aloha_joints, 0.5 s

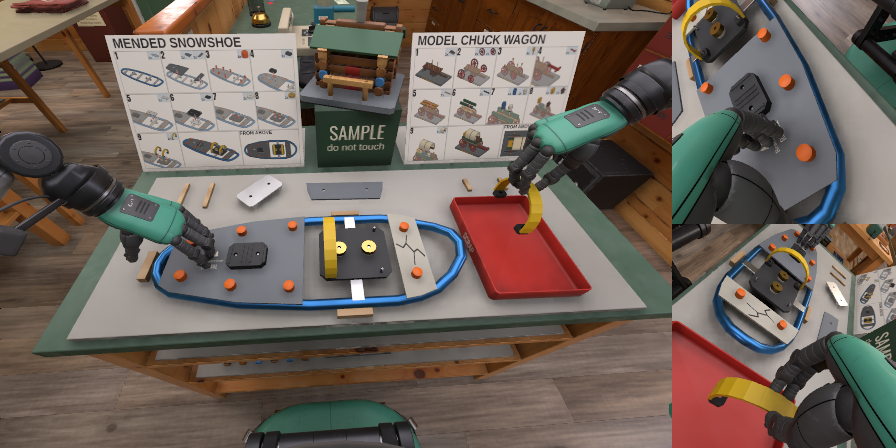R joints 50 65 -24 85 107 -101 -73, 458 -369 968, 0 1 -100, 1 100 1, 15, tips 15 32 124, 23 62 125, 7 62 125, -10 42 56, -22 42 51. L joints 30 65 -22 115 90 -87 -56, 397 266 880, 1 21 -98, 0 98 21, 96, tips 15 12 123, 21 -106 124, 4 -103 124, -13 -107 122, -28 -104 102. Torso joints 231. Base. Head -3 43. Camera 137 -5 1277, 63 -4 -78, -6 -100 1
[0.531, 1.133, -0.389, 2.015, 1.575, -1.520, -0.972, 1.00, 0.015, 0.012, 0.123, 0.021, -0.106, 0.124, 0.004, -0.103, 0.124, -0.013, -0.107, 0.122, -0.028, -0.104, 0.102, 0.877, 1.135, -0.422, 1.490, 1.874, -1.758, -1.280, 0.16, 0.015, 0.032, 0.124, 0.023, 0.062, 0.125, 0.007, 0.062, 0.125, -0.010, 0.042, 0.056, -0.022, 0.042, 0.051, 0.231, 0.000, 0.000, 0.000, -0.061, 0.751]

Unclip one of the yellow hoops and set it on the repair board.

[0.558, 1.103, -0.448, 2.003, 1.501, -1.547, -0.946, 1.00, 0.015, 0.012, 0.123, 0.021, -0.106, 0.124, -0.002, -0.126, 0.120, -0.013, -0.107, 0.122, -0.028, -0.104, 0.102, 1.123, 1.008, -0.512, 0.896, 1.643, -1.938, -1.703, 0.01, 0.016, 0.044, 0.120, 0.023, 0.056, 0.123, 0.006, 0.056, 0.122, -0.010, 0.043, 0.056, -0.021, 0.041, 0.051, 0.230, 0.000, 0.000, 0.000, -0.061, 0.751]
